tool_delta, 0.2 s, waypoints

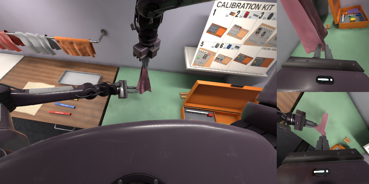R 35 346 337, 0 100 0, 75 0 66, 2. L -14 544 306, 89 40 22, 9 31 -95, 13. Base. Head -6 62. Camera 713, 0 88 47, 100 0 0

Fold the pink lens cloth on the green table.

R500500500500500500498 L500500500500500500487 B500500500
